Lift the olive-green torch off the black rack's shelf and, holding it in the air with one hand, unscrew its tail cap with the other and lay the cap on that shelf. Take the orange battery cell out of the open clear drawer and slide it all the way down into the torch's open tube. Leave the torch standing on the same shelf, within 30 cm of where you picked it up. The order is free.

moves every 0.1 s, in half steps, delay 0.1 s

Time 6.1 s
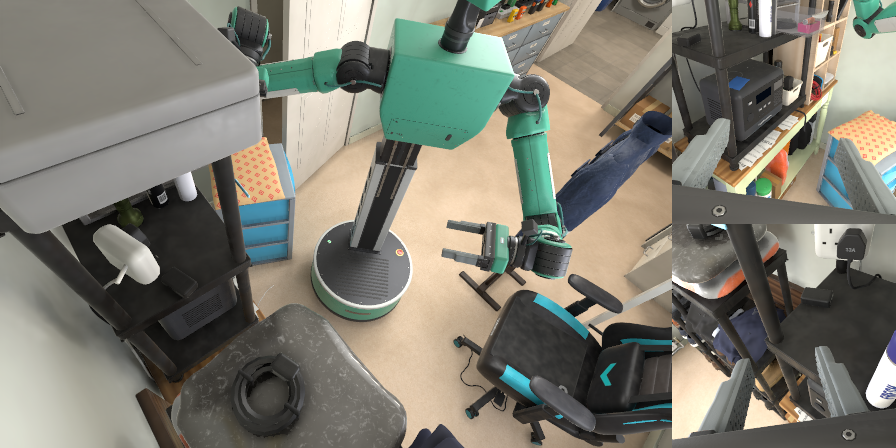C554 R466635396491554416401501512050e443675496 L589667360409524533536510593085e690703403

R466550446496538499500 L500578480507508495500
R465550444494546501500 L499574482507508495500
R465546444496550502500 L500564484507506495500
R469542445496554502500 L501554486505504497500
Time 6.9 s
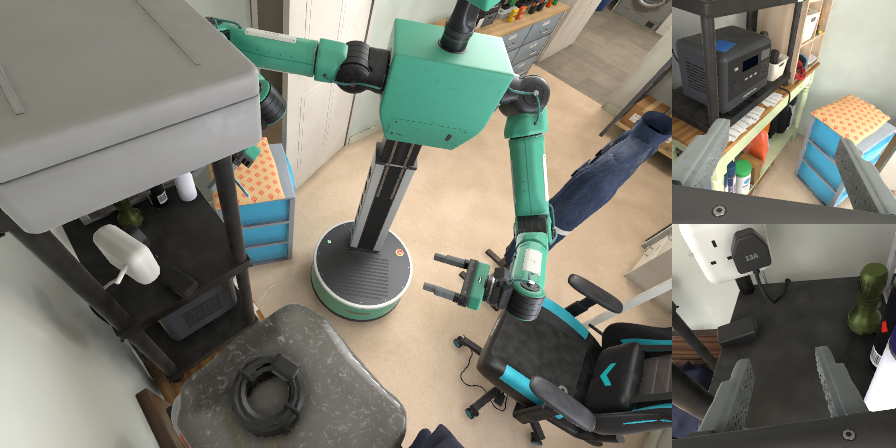C554 R452653375440551438428501570050e438627490 L588691353413526542544501590085e686706404

R490514477500532503500 L502516497501502498500
R494510482500522500500 L501508498
R498502493500510500500
hold
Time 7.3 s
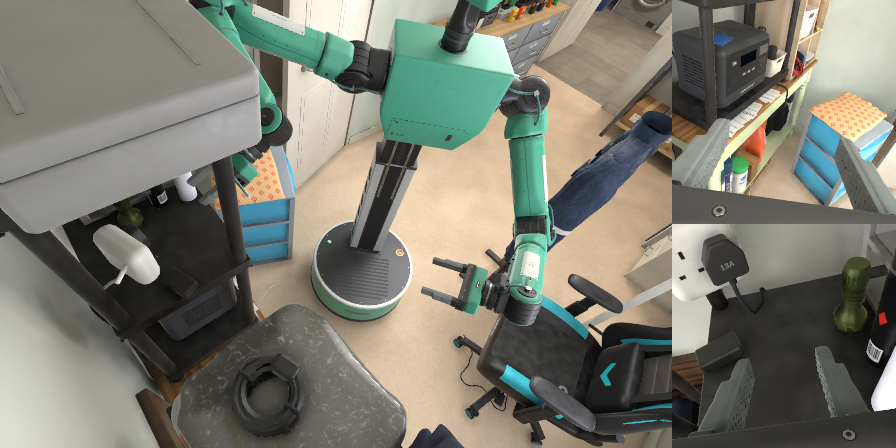C554 R450656371431550448441500580050e442610480 L588693352414526543545500589085e685706404

hold
hold
R506498502 L504500501
R503498500
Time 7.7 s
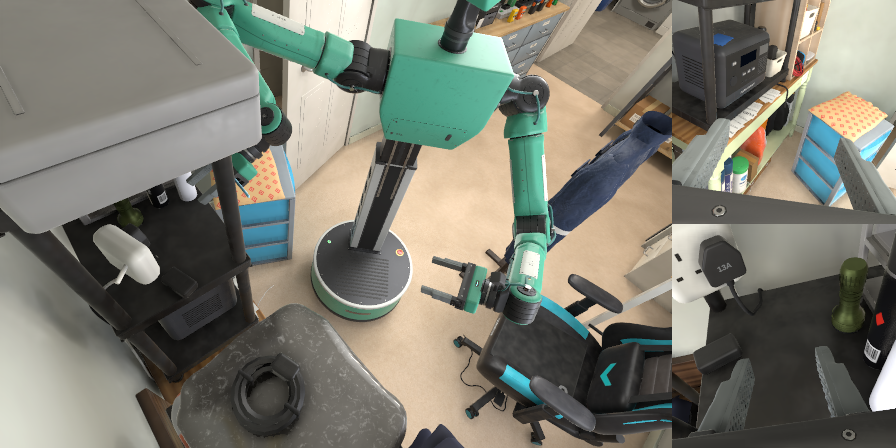C554 R450655371430550449441500580050e443610479 L588693353414526543545500589085e685706404

R494496498500504500500
R484492498501508498500
R475486493501512498500
R469484488501514498500
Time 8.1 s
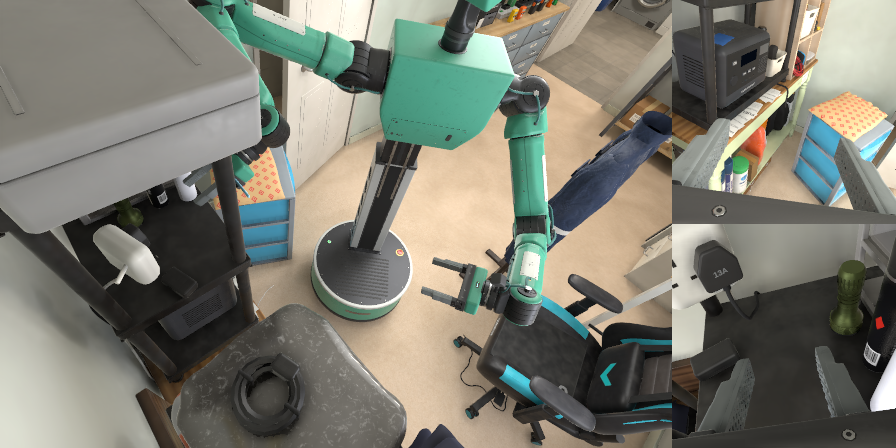C554 R447654370428551452445500583050e444608477 L588693353414526543545500589085e685706404

R465482486501516496500
R465484486499516494500
R467484487498516496500
R467484487497514495500
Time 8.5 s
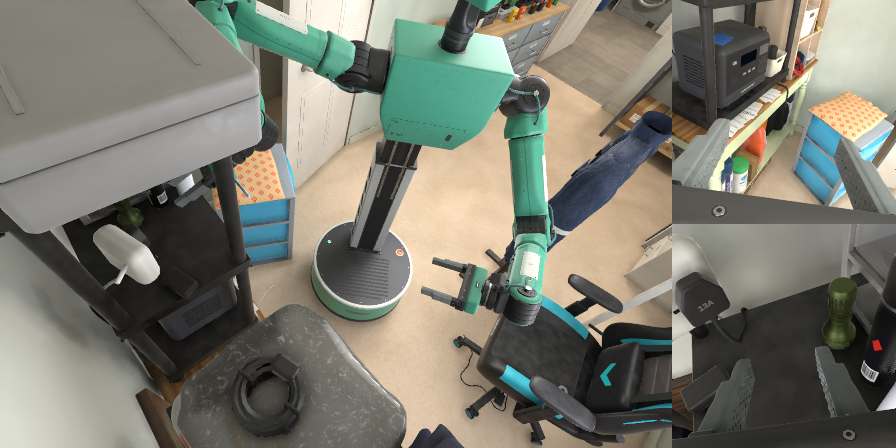C554 R439652366425553461455502589050e446604473 L588693352414526543545500589085e685706404

R466486488496514492500
R463488489495516491500
R462492490492518491500
R462496493492518491500
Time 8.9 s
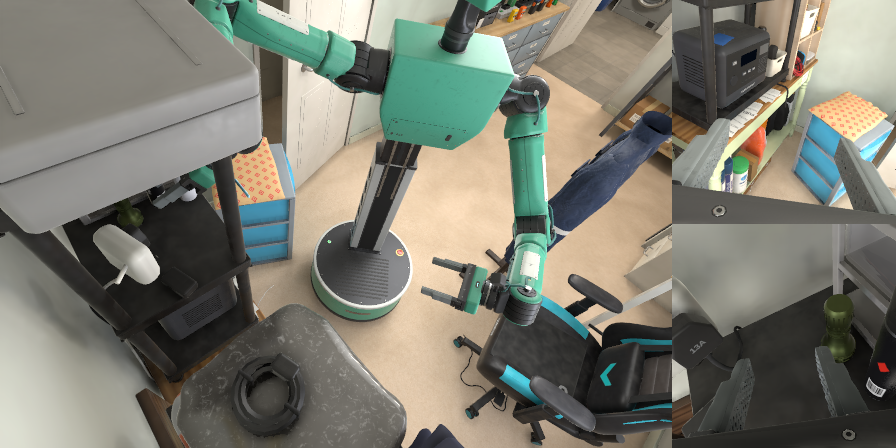C554 R431650363425557467466508594050e447603470 L588693353414526543545500589085e685706404

R468498495492516491500
R477498500493510492500
R490498503
R499496504498502499500
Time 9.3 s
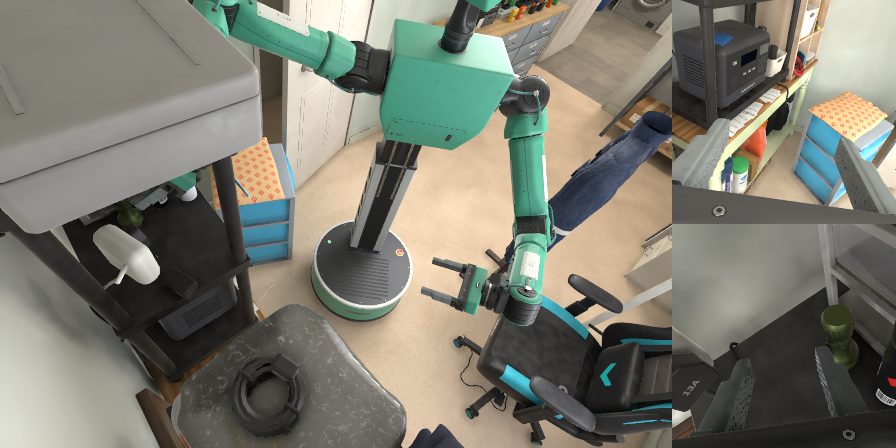C554 R425650362425560471474513596050e447603469 L588693352414526543545500589085e685706404

R503496502
hold
R502498501
R495500503500504497500
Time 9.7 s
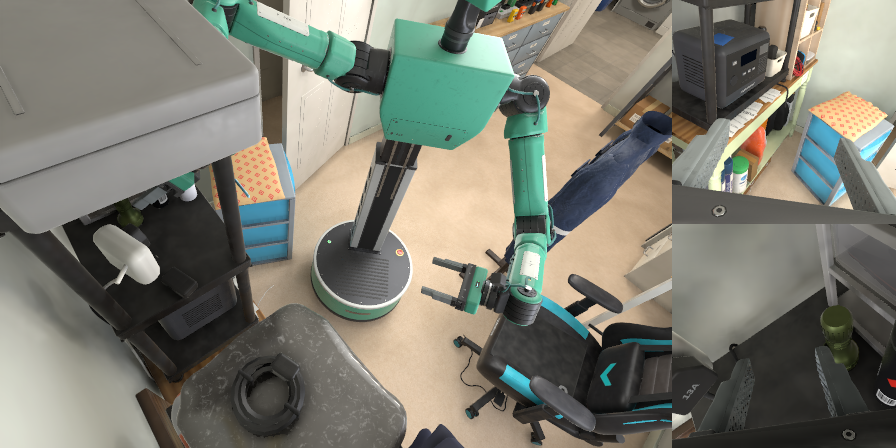C554 R425650362425560471474514596050e447603468 L588693353414526543545500589085e685706404

R486504505502508494500
R478506506502512491500
R475510506502518491500
R474512510503524490500
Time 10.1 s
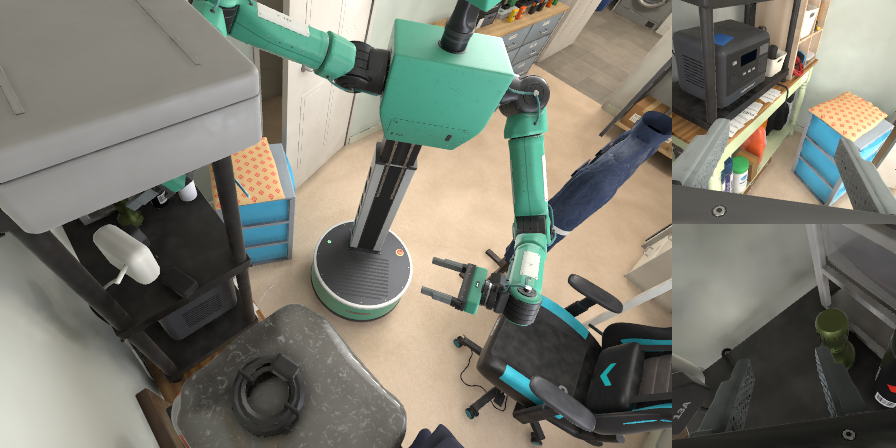C554 R420652362426564479483514598050e448603466 L588693353414526543545500589085e685706404

R477512513506528489500
R480512515506530492500
R482510516505532494500
R480510522504534495500
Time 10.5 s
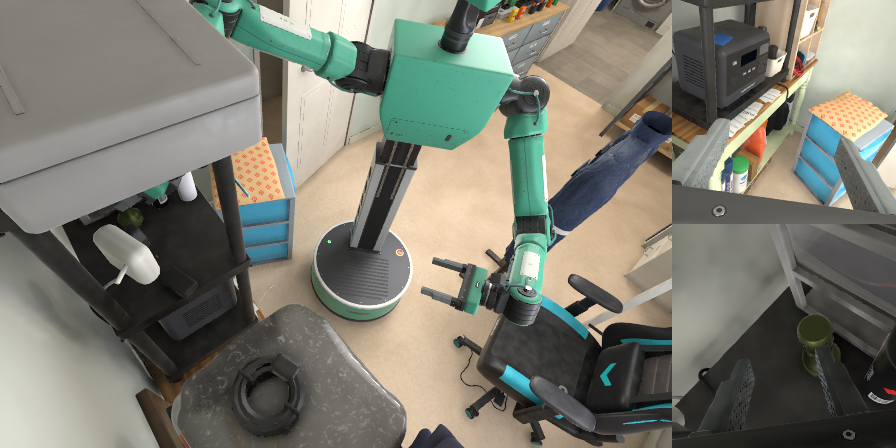C554 R415656365428569497505510599050e450601459 L588693352414526543545500589085e685706404

R476510524504536498500
R472516526504538498500
R474520523505536497500e513514451
R478524521508532493500
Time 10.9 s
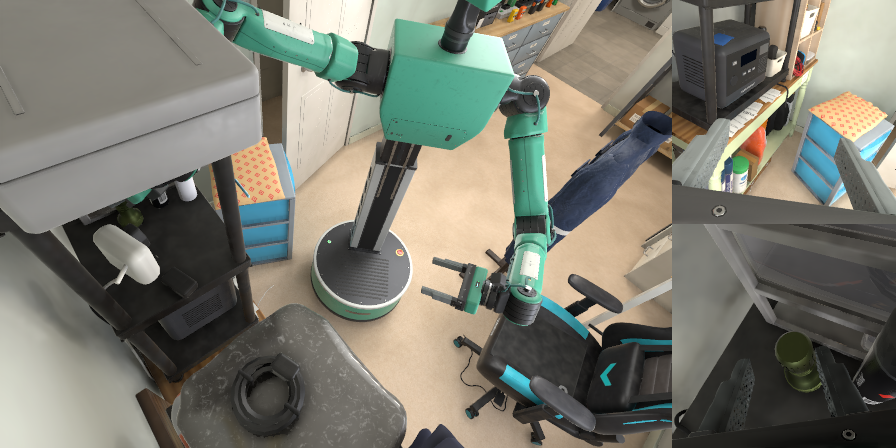C554 R409659369432571518531507595050e453602452 L588693353414526543545500589085e685706404

R484524518506528492500
R490520513505522491500
R494516508503516492500
hold
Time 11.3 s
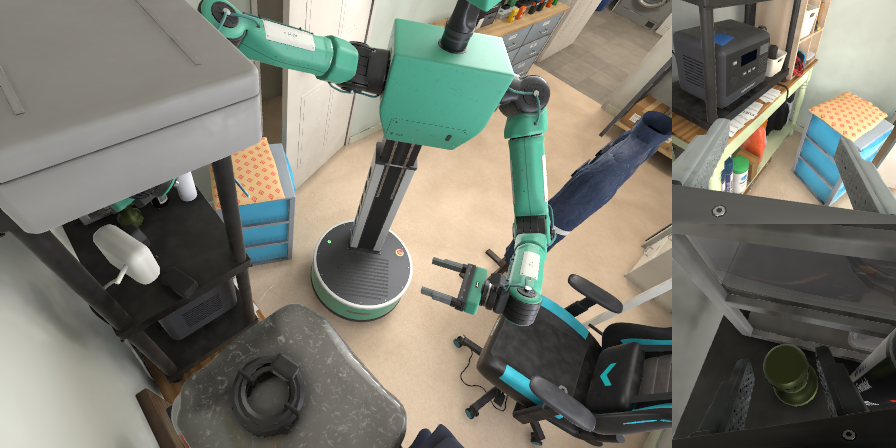C554 R406664371440574532547500588050e455605445 L588693353414526543545500589085e685706404

R502500504500502500500
R503496505499500502460
R503496505500500500460
R503496502500500500460
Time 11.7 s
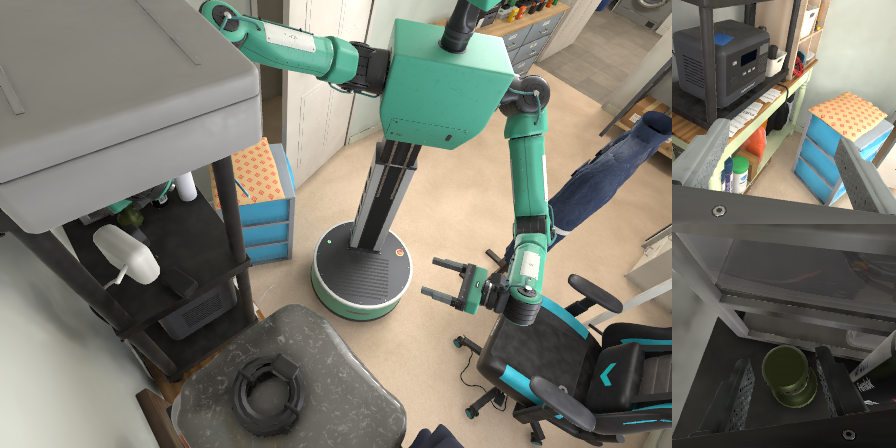C554 R406665371441574532548500588033e455605445 L588693353414526543545500589085e685706404

R503496502500500500467
hold
R503496502
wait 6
R505494504
R505494507
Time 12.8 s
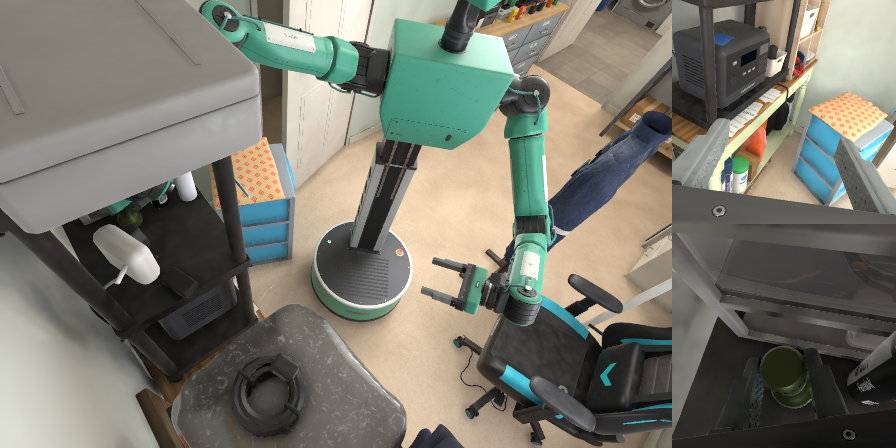C554 R406665371441574532548500588033e455605445 L588693353414526543545500589085e685706404

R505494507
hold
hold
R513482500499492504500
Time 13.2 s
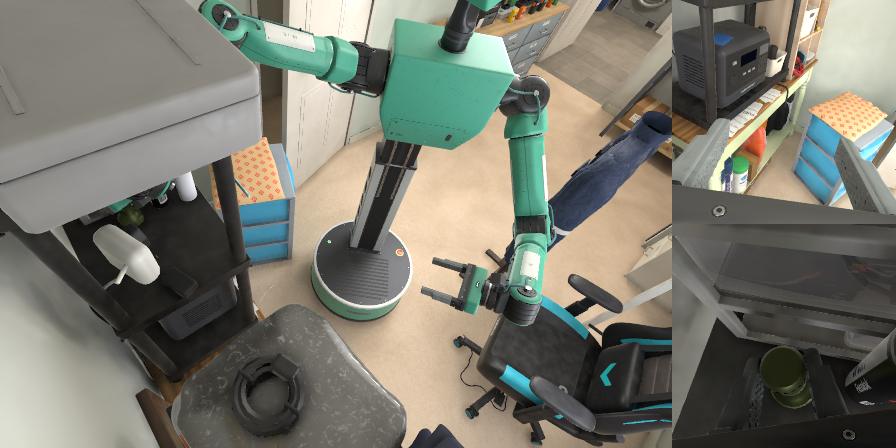C554 R406665372441574532548500588033e455605445 L588693353414526543545500589085e685706404

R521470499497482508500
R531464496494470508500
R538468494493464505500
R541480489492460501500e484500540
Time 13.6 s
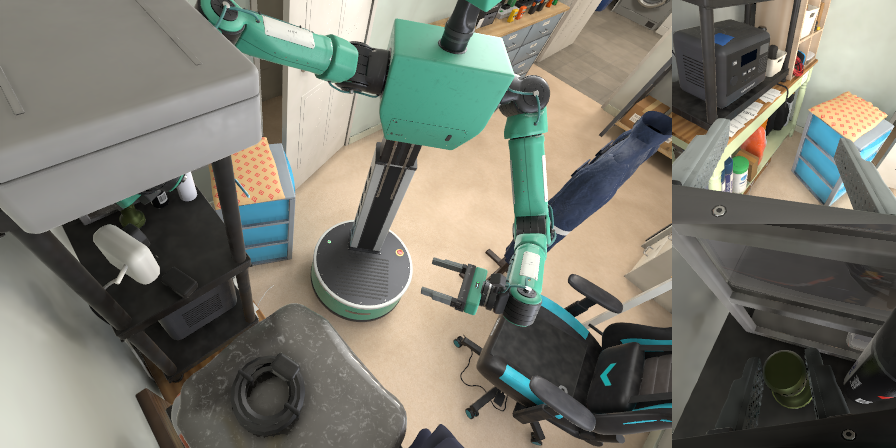C554 R409660371435572523537504593034e453602450 L588693352414526543545500589085e685706404

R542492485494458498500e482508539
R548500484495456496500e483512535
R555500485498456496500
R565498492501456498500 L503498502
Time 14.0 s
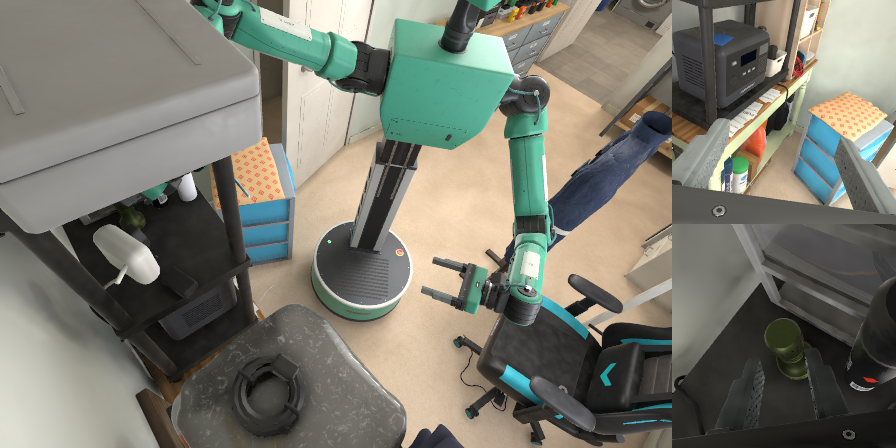C554 R419658367432573497504508600028e449603462 L588693353414526543545500589085e685706404

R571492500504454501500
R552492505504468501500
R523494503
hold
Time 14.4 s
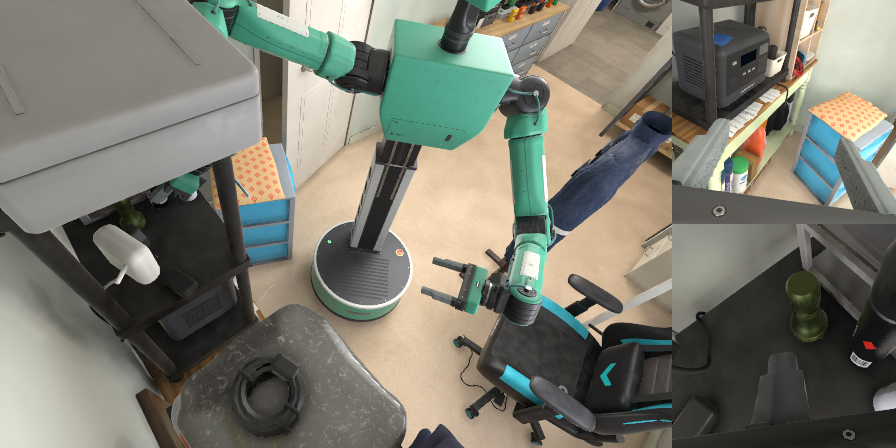C554 R430657366435573481478506597000e447604468 L588693353414526543545500589085e685706404

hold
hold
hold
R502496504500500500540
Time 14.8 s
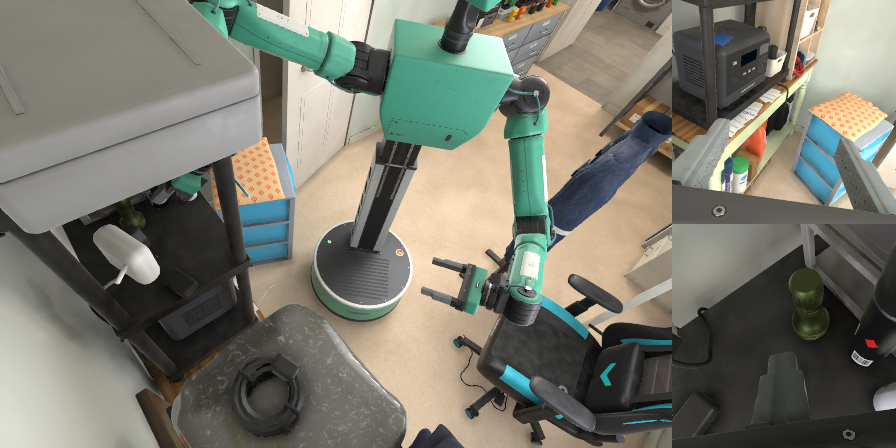C554 R430658366435574481478505597000e447604468 L588693352414526543545500589085e685706404

R494494501497500500540
R485494496496502502540
R475492493496504502527
R469492491496506502500
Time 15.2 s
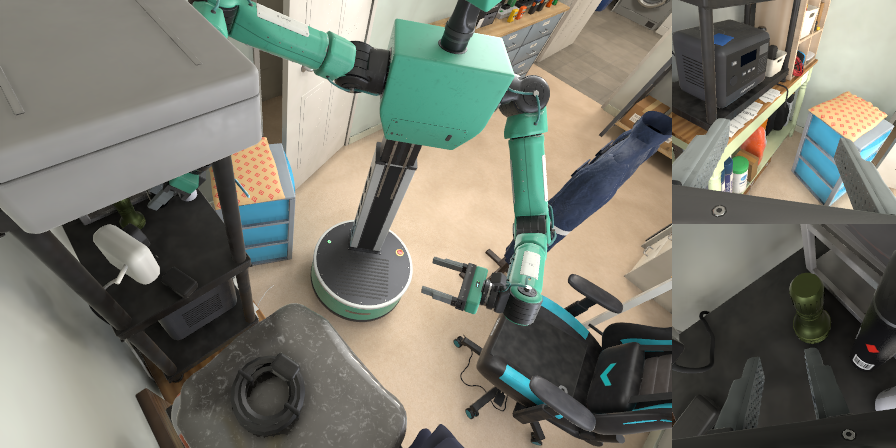C554 R429657366435573480478507597041e447604468 L588693353414526543545500589085e685706404

R467490494496512502500
R469490501498518503500
R474490507498524503500
R476494514500528503500
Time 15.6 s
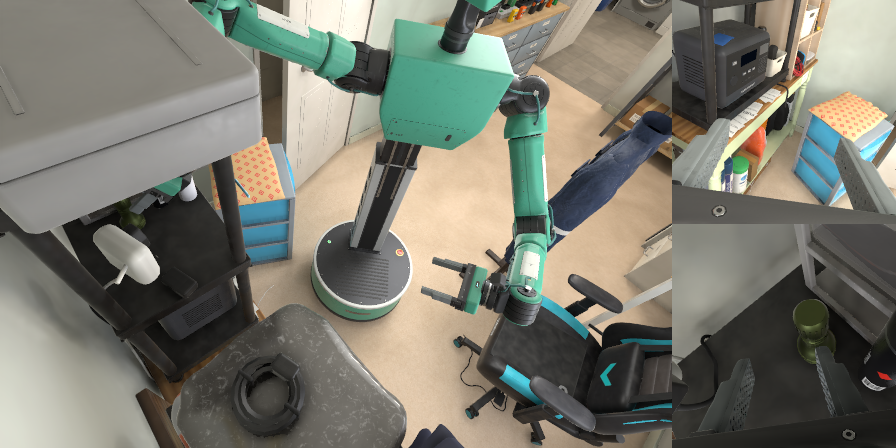C554 R421656364432572484486509599050e448603465 L588693353414526543545500589085e685706404

R476498517502532501500
R474504517502536501500
R471510518498538499500
R471516518500538497500
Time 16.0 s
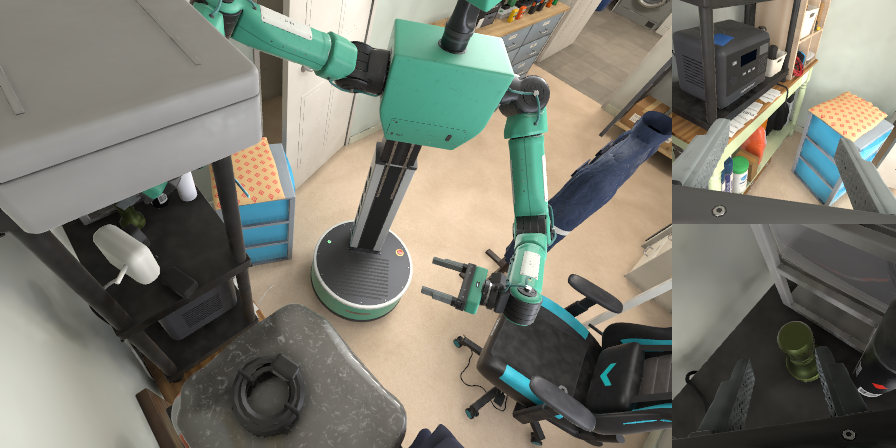C554 R415657367430571503512508599050e451601457 L588693353414526543545500589085e685706404

R471524518499536494500
R475530516502534491500e510522455
R479532514503528490500
R483530512504524488500
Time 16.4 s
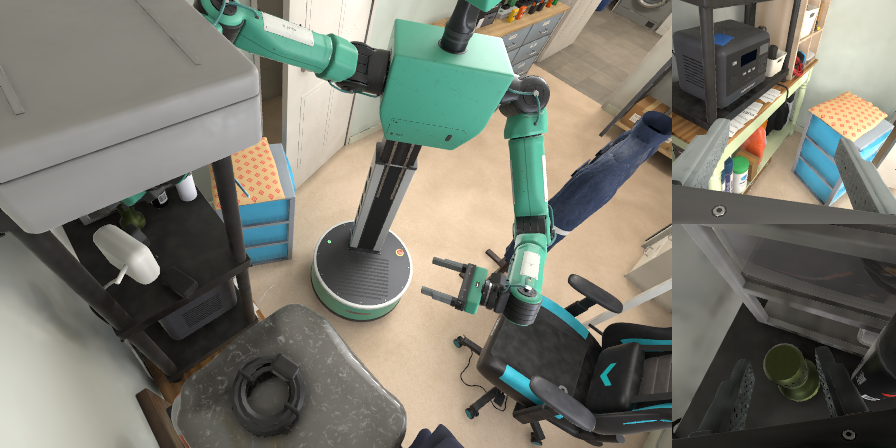C554 R409662369435574518535507594050e453603451 L588693353414526543545500589085e685706404

R490524510504518488500
R497520508503512490500
R502510507
hold
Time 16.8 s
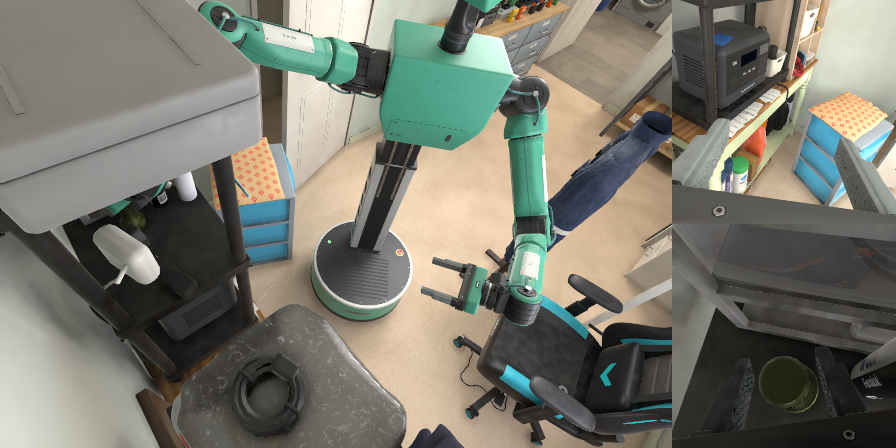C554 R406668371445578529548501588050e454607446 L588693353414526543545500589085e685706404

R502496504500500500500
R502496504500500500460
R503496502500500500460
R503496502500500500460
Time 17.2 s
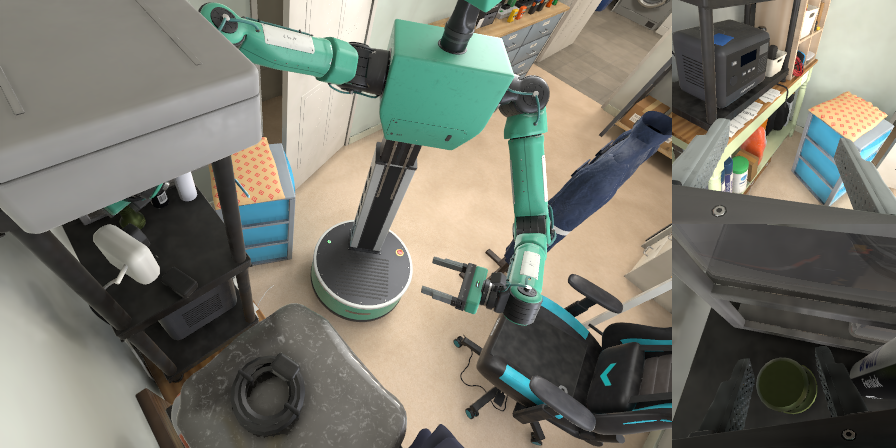C554 R406668371446579530548500588049e454607446 L588693353414526543545500589085e685706404

R503496502500500500490
R503496502500500500490
R503496502500500500490
hold
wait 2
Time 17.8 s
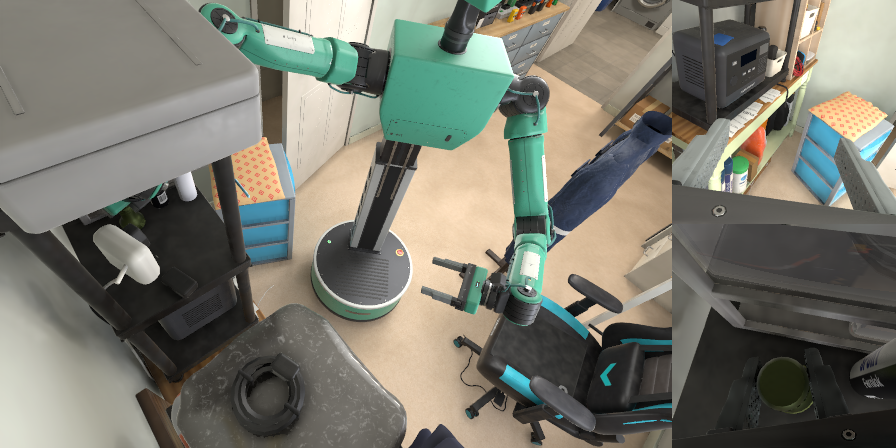C554 R406668371446579530548500588034e454607445 L588693353414526543545500589085e685706404

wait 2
Re514484485
Re523472480
Re527468478
Re527472478
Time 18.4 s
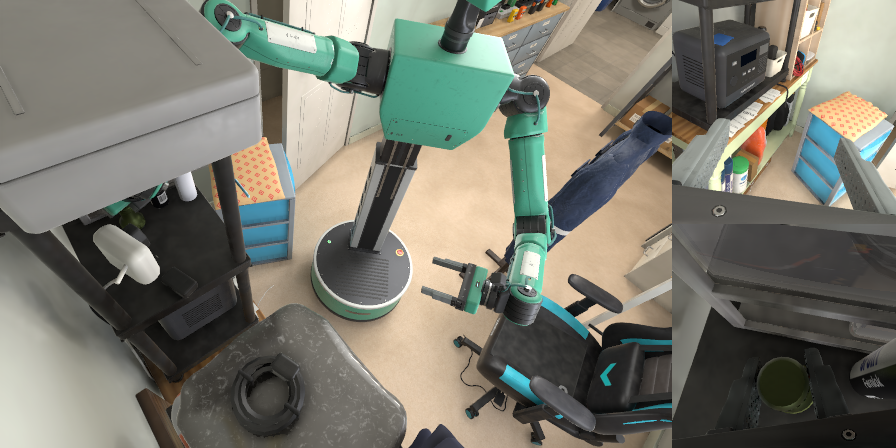C554 R406669371446579530548500588034e456604444 L588693353414526543545500589085e685706404

R506492502499496502500
R508484499498492503500
R514476498498484503500
R522470494496476505500
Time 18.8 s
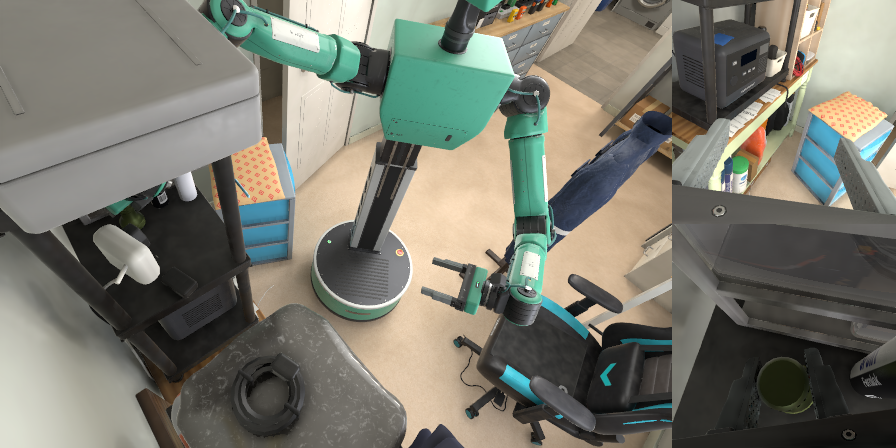C554 R406667370444578527545501589034e459599444 L588693352414526543545500589085e685706404

R536470493495470503500
R550476491492464501500
R561486490491460498500e484492546
R569494493494456498500e483500545
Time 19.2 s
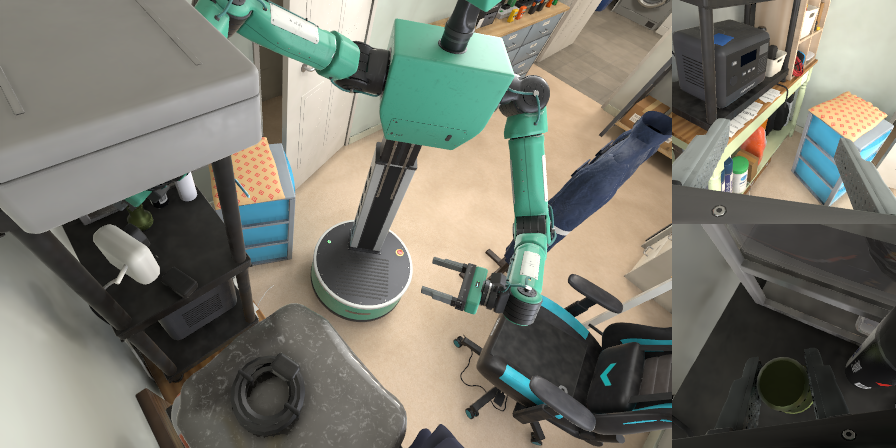C554 R414663368438578509523506597034e457594452 L588693353414526543545500589085e685706404

R574498497498456496500
R578498500500456497500
R582496506502454501500
R581492513505452504500
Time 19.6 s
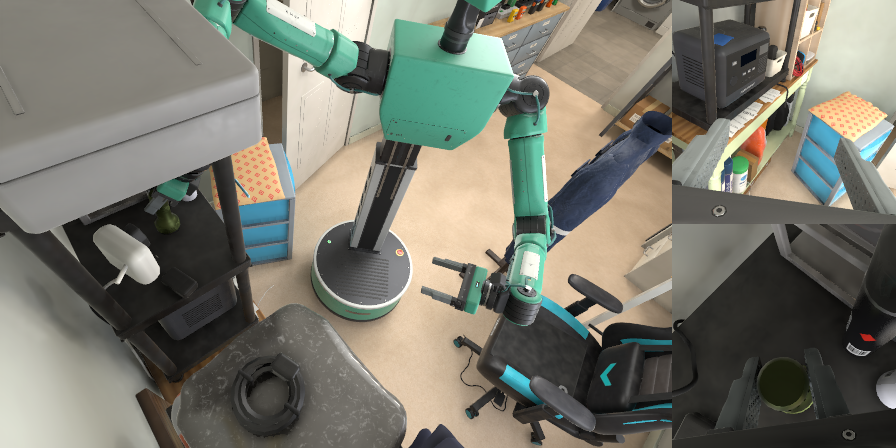C554 R431663367440579486487507599034e453593465 L588693353414526543545500589085e685706404

R578488518505454507500
R574488522505454509500
R571490525505452509500
R567492527505450507500
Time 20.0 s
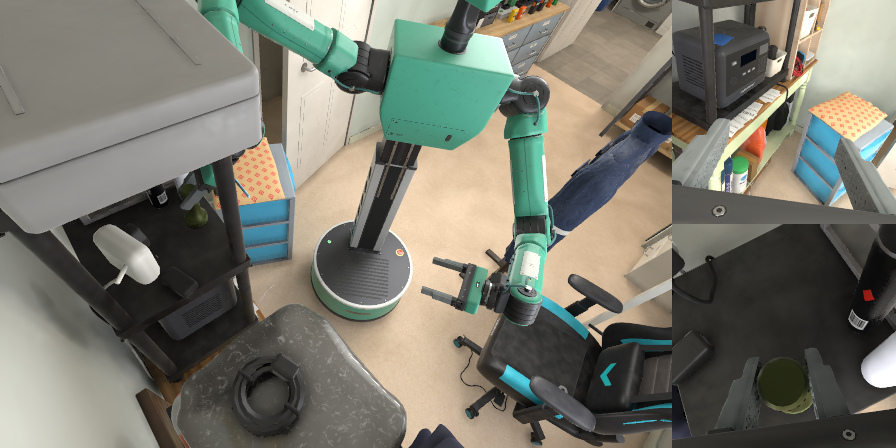C554 R446661371443576469454502589034e451593475 L588693353414526543545500589085e685706404

R561496530505450507500
R555502533503450505500
R551510535502450501500
R548516535501450498500
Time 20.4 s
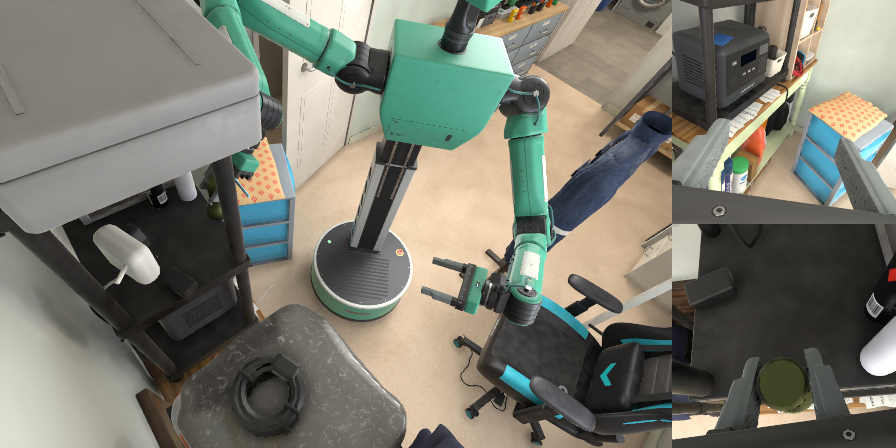C554 R458662377455576452425498566034e445603488 L588693353414526543545500589085e685706404

R547522534502450497500
R545526533502450497500e485560555
R548530530502450497500e496526553
R549532528502452497500e507496543
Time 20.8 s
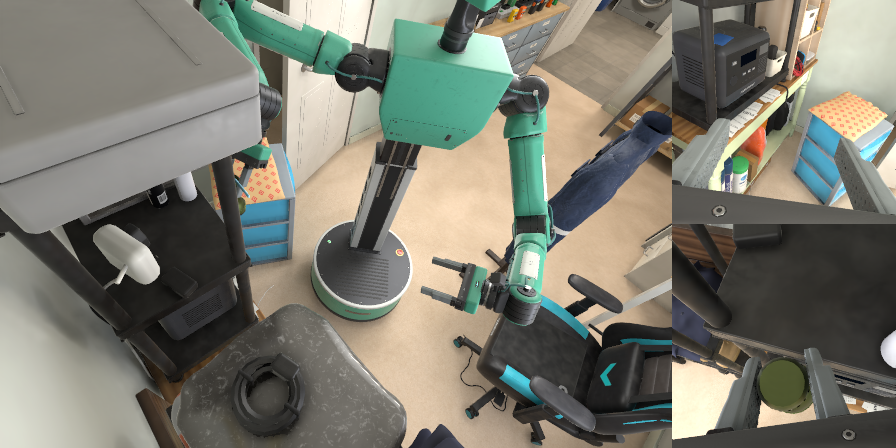C554 R466667383474577442408499539034e441616498 L588693353414526543545500589085e685706404

R551538525502454497500
R551542519500456497500
R553544513498458496500
R558546507498462496500
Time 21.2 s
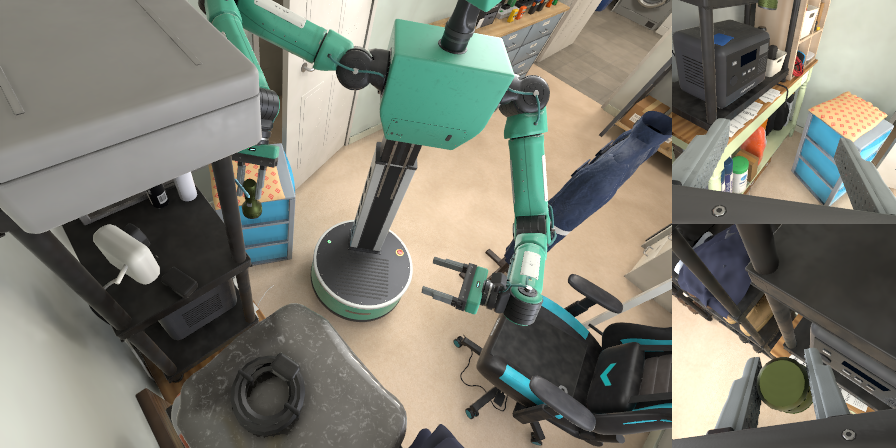C554 R477677387499578437400501504034e443613506 L588693353414526543545500589085e685706404

R566544501497464498500
R574544497497466500500
R581542490497470500500
R588538485498476499500
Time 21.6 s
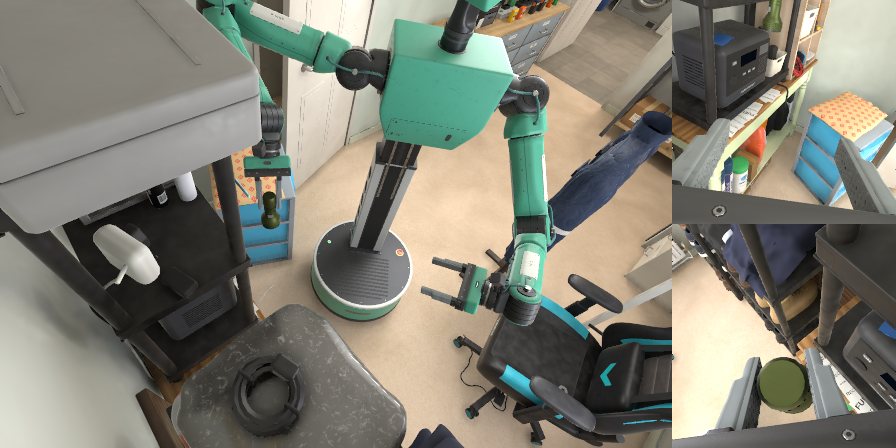C554 R492686386515576437402502479034e439624500 L588693353414526543545500589085e685706404

R594532480498480499500
R601528475497482500500
R605524470497486500500
R607518467497490500500e543678394
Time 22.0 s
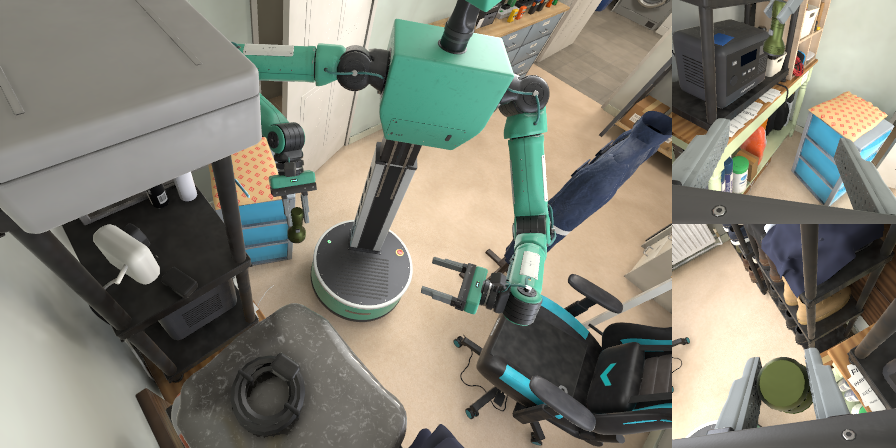C554 R511693380523576439406502467034e439661485 L588693353414526543545500589085e685706404

R610510464499492502500e555638381
R612504464499494502500
R612496464
R610488464500500500500
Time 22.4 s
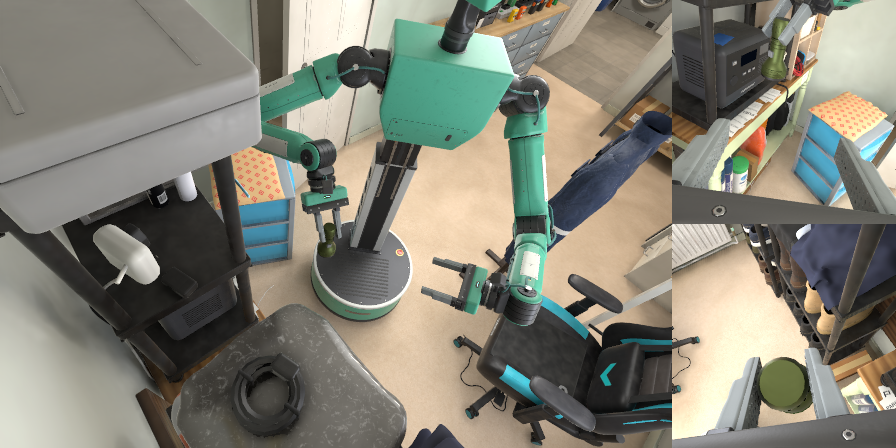C554 R533695372525575439407500463034e452686460 L588693353414526543545500589085e685706404

R615478460
R623468457500502500500
R627460455497504500500
R623454457496504499500
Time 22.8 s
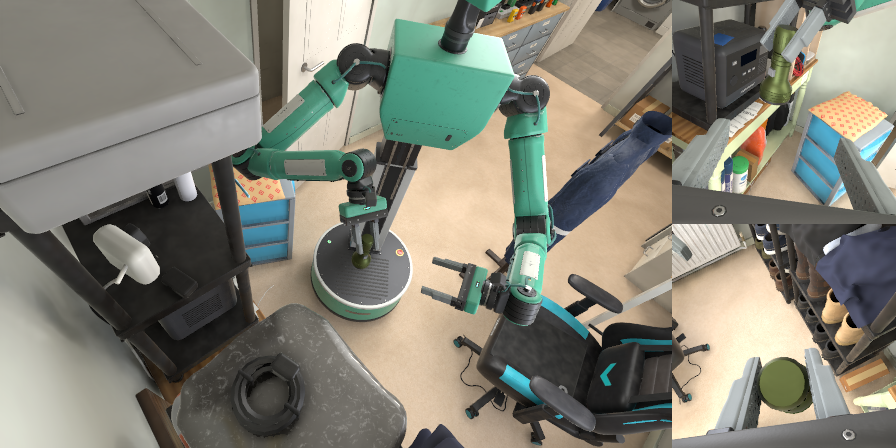C554 R558689363523575438406500465034e473694432 L588693353414526543545500589085e685706404

R609456461494502498500
R591460467494502498500
R560472481
R527484495497500500500
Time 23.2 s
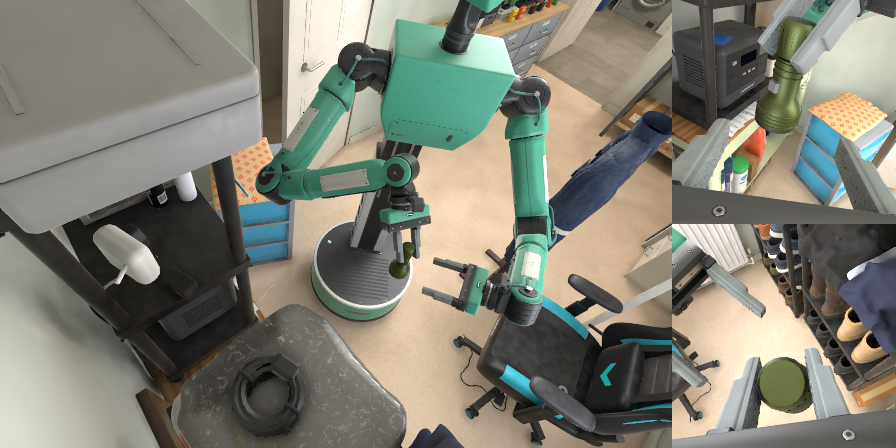C554 R577682355523573436406500466034e491693416 L589693353414526543545500589085e685706404

hold
hold
hold
hold
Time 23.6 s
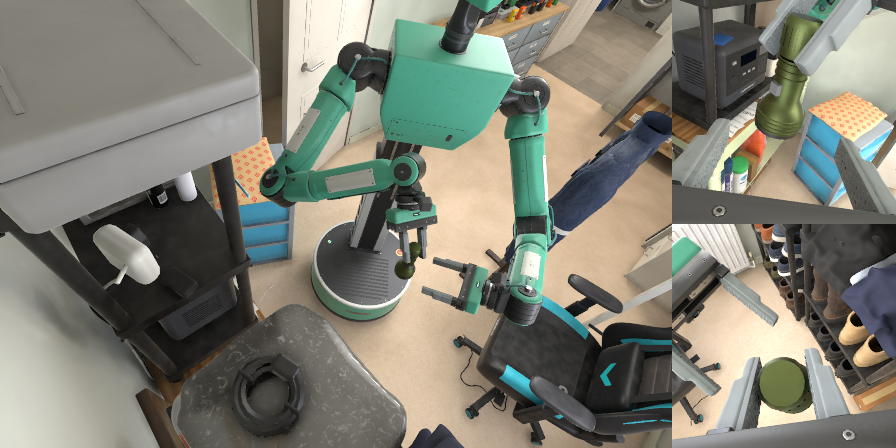C554 R577681355523573435406499466034e492693415 L588693353414526543545500589085e685706404

hold
R499500502
R497500500
hold
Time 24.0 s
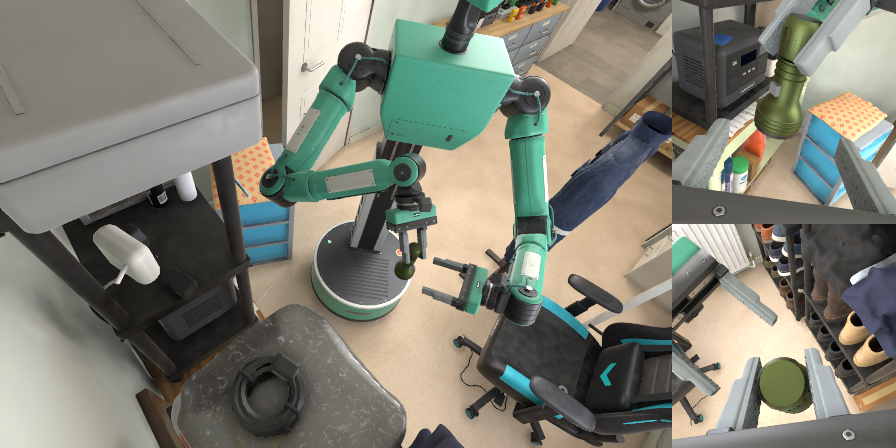C554 R577682355523573435406499466034e491693416 L588693353414526543545500589085e685706404

R500498503
hold
L499498504
L492502507498500499500
L483506509496500499500
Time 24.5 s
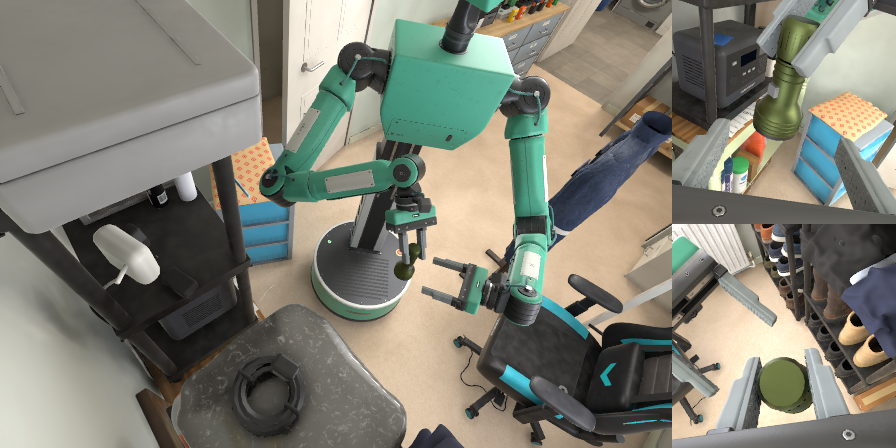C554 R577682355523573435406500466034e491693416 L588694353414526543545500589085e685706404

L469510514494500498500
L458516521492500497500
L447520525492500497500
L445520525492500497500
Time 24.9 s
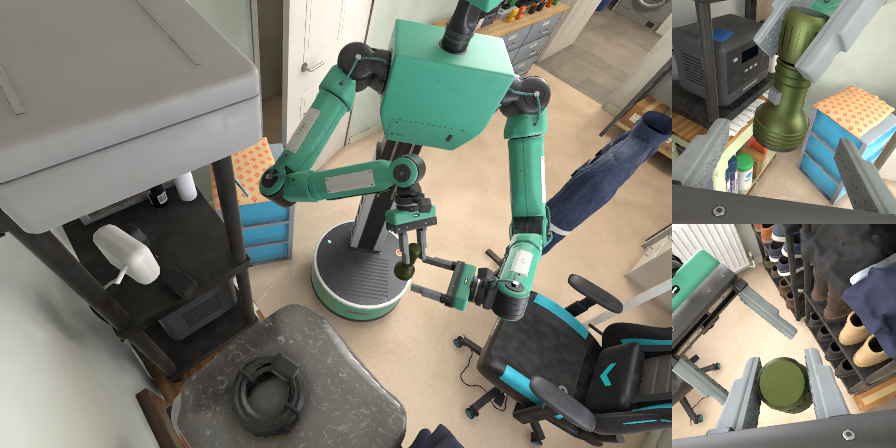C554 R577682355523573435406500466034e492693416 L580697356414530542545504589085e681708404

L449518523492500497500
L457516522
L468512518497500500500
L477508513
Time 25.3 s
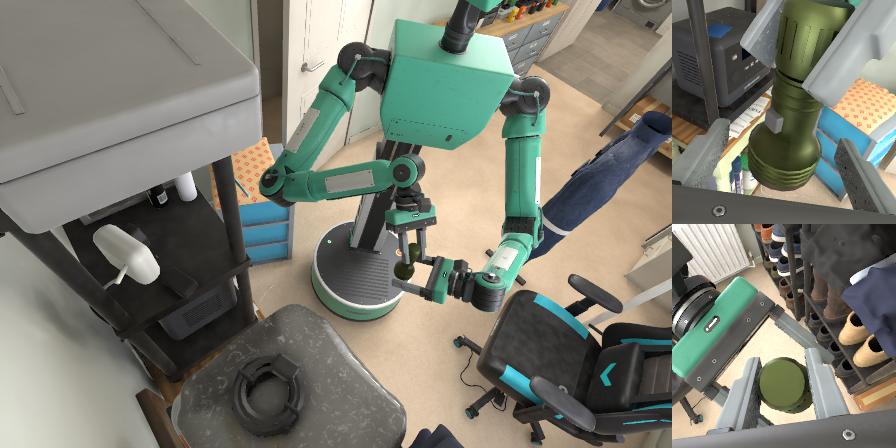C554 R577682355523573435406500466034e492693416 L570701360415533541545506589085e677710405

L485504509
L491502508
hold
hold
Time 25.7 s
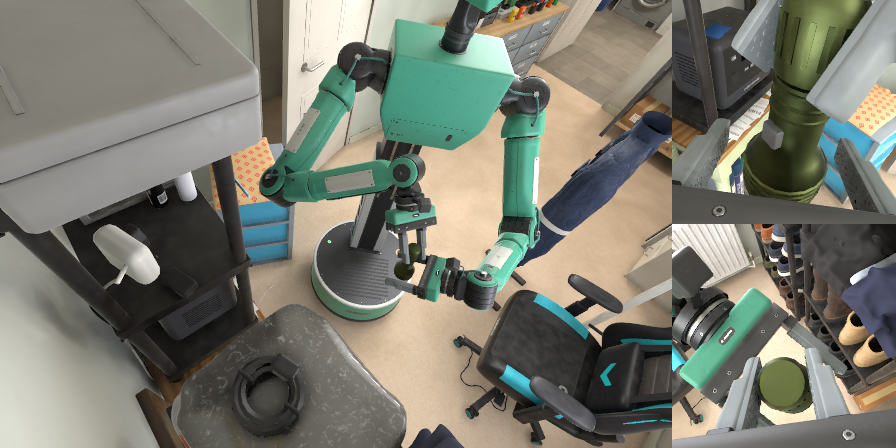C554 R577682355523573435406500466034e492693416 L568701361415532541545507589085e676710405

L502498501500500500460
L502498501500500500460
L500498503500500500460
L500498503500500500460
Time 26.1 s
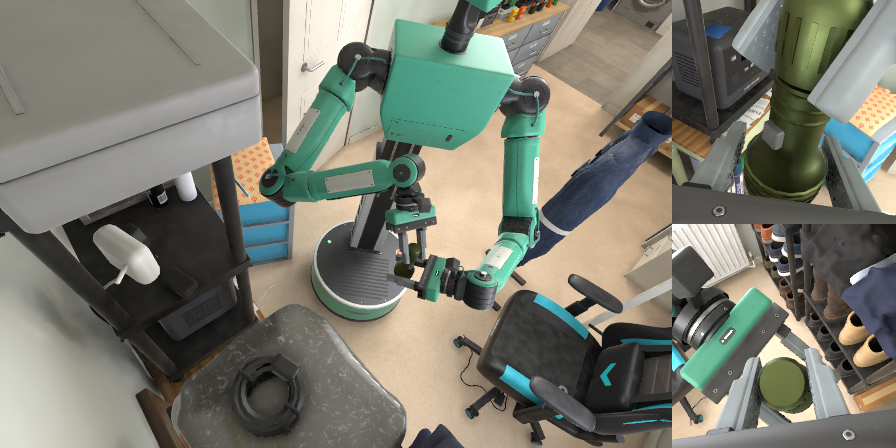C554 R577682355523573435406499466034e491693416 L568701361415532541545506589049e676710405

L500498503500500500490
L500498503500500500490
L502498504500500500490
hold
hold
L500498503
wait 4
L502496504
L501496506
hold
hold
R499498502498500499524
hold
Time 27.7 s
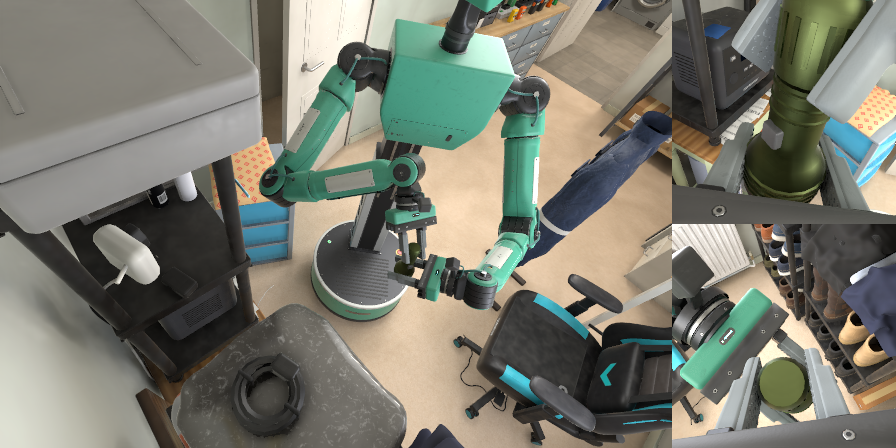C554 R577682355523573435406500466034e491693416 L568701361415532541545506589048e676710405

R502500501500500500500
hold
hold
R498492509
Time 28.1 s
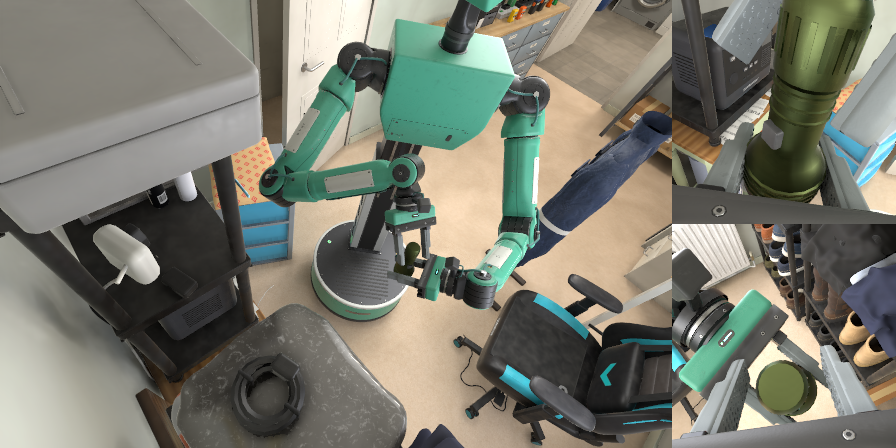C554 R577682355523573435406500466058e491693416 L568701362415532541545506589048e676710405

R496482518 L502498501498500499500
R492468529501504496500e487478495 L504498498492500497500
R488456541503512490500e477462490 L506498492485500496500
R487454543508528476500e473454489 L507496485478500493500
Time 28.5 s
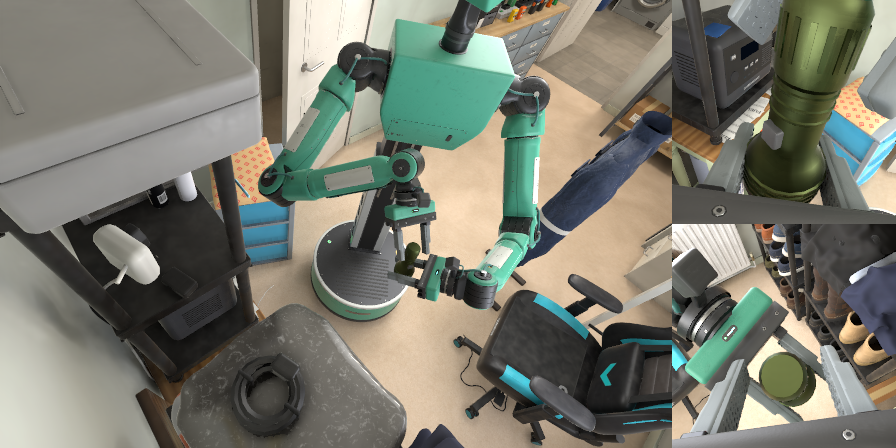C554 R576678359523573435405502468058e489689415 L568701361415535540545509589048e676709404

R489460537515548458500e475454490 L509496479470500489500
R493472525520564442500e479462494 L511494473464498487500
R495480516525576433500e487472495 L514496473463500486500
R499488512525582429500e492488497 L514490473464500487500
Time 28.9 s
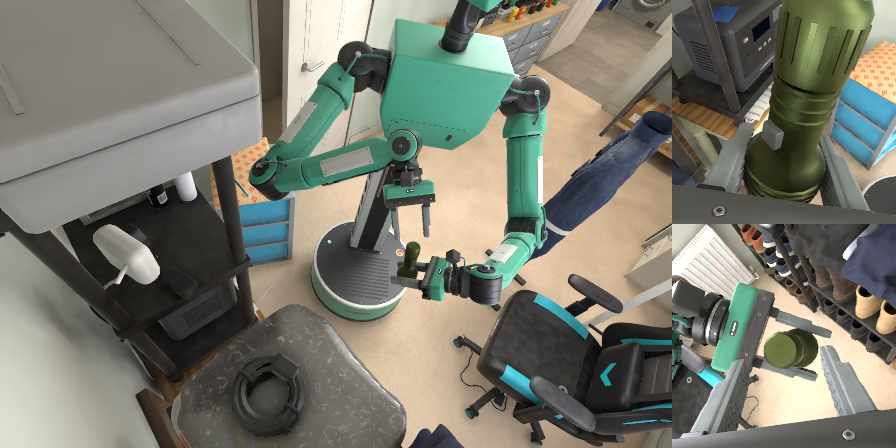C554 R573671365523572435406535506058e484681413 L570701356418549530546524585048e679704400

R501492508527582427500e497488498 L511488473464500487500
R501496506523574434500e497498500 L510486475464500487500
R499496504518560448500e502508501 L511486476466500488500
R500498503512540466500e500502500 L509488482472500491500
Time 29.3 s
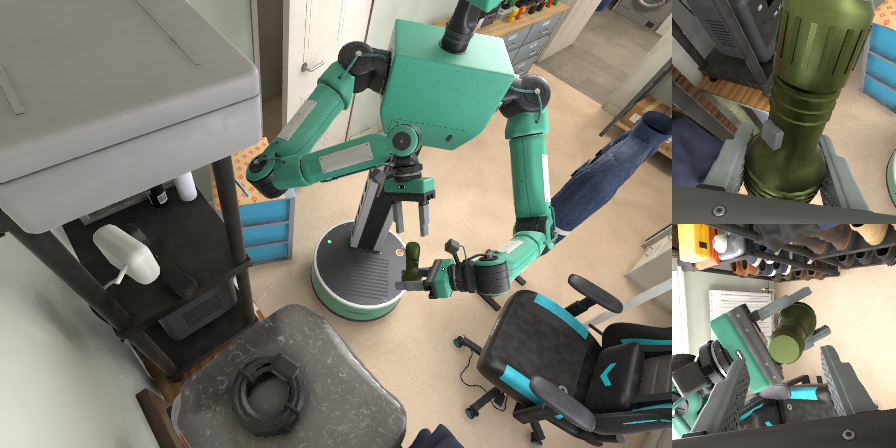C554 R573669366523573435450566556058e484680413 L572699350423562516549541577048e682698397

R502498501506520482500e492490501 L506492489481500492500
L504492495490500497500
R500500503501502498500
hold
